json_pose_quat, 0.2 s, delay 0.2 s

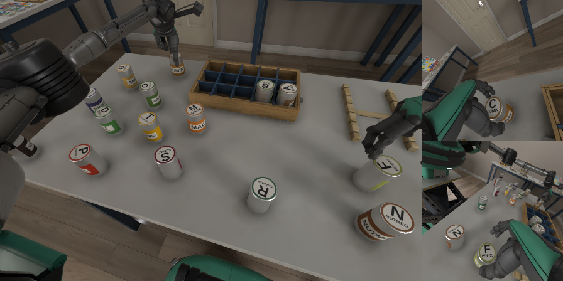R 431 -245 933, -28 0 -96, -1 100 1, 74, tips 15 2 124, 24 91 126, 6 92 125, -10 41 66, -21 39 60. L 743 360 894, 0 1 -100, -87 -50 -1, 63, tips 15 -8 124, 24 -87 126, 7 -84 125, -10 -40 66, -21 -39 60. Base. Head 17 43. Camera 153 24 1244, 57 21 -79, 29 -96 -5
{"right": {"position": [0.431, -0.245, 0.933], "rotation": [0.142, 0.006, -0.990, -0.002], "gripper": 0.074, "thumb": [0.015, 0.002, 0.124], "index": [0.024, 0.091, 0.126], "middle": [0.006, 0.092, 0.125], "ring": [-0.010, 0.041, 0.066], "little": [-0.021, 0.039, 0.060]}, "left": {"position": [0.743, 0.360, 0.894], "rotation": [0.006, -0.866, 0.500, 0.002], "gripper": 0.063, "thumb": [0.015, -0.008, 0.124], "index": [0.024, -0.087, 0.126], "middle": [0.007, -0.084, 0.125], "ring": [-0.010, -0.040, 0.066], "little": [-0.021, -0.039, 0.060]}, "base": [0.000, 0.000, 0.000], "head": [0.298, 0.751]}

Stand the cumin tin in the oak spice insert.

{"right": {"position": [0.431, -0.245, 0.934], "middle": [0.006, 0.091, 0.125]}, "left": {"position": [0.743, 0.360, 0.887], "rotation": [0.006, -0.866, 0.501, 0.001], "gripper": 0.050, "thumb": [0.015, -0.014, 0.124], "index": [0.024, -0.082, 0.126], "middle": [0.007, -0.076, 0.125], "ring": [-0.010, -0.040, 0.065], "little": [-0.022, -0.039, 0.060]}, "head": [0.296, 0.748]}
